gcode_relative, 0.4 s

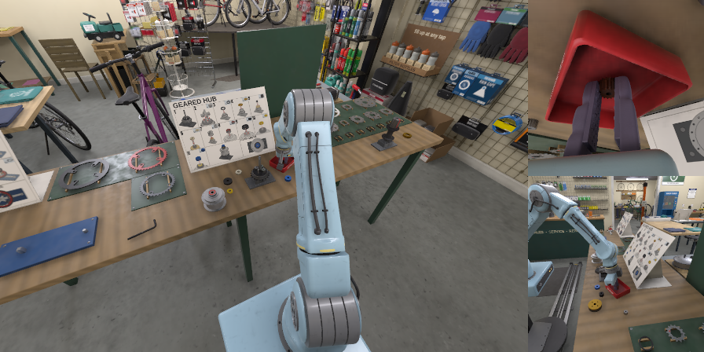R 636 -215 21, 21 -8 -97, 37 93 0, 14. Camera 14 151 641, 65 -29 -71, -41 -91 0

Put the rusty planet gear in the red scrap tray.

G91 G1 X0.4 Y0.8 Z-2.7 A-0.1 B-0.2 C0.0 S24.1
